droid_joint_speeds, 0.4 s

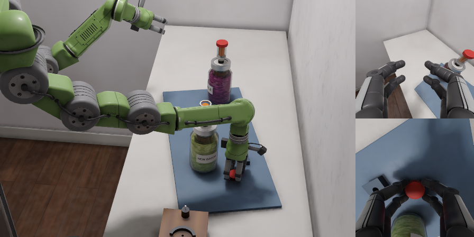R joints 8 44 15 26 148 103 -87, 660 -277 27, 0 -1 -100, -68 -73 0, 26, tips 18 -21 146, 18 22 147, -18 23 147, -18 -22 147. L joints -5 -27 85 71 122 96 -92, 606 270 323, 71 41 -57, 50 -87 0, 40, tips 18 28 147, 18 -28 147, -18 -29 147, -18 28 147. Torso joints 788. Base. Camera 32 -1253 1143, 31 73 -61, 92 -40 0

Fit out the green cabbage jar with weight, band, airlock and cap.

[0.00, -0.07, 0.11, 0.04, -0.05, 0.10, -0.05, 0.95, 0.000, 0.024, -0.009, 0.000, -0.034, -0.013, 0.000, -0.035, -0.012, 0.000, 0.035, -0.013, 0.00, -0.01, 0.00, 0.01, 0.00, 0.00, 0.00, 0.69, 0.000, 0.000, 0.000, 0.000, 0.000, 0.000, 0.000, 0.000, 0.000, 0.000, 0.000, 0.000, 0.000, 0.000, 0.000, 0.000]
